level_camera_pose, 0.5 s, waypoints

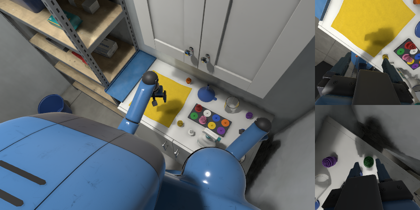R 432 1176 315, 20 98 4, 20 0 -98, 48. L -128 1036 508, 0 100 0, 100 0 -7, 94. Base. Camera 1246, -10 91 41, 99 11 0
R608794329520598504520500402048 L468759377500600500600500493094 B500500500

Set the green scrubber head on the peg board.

R608805328520598504519500402048
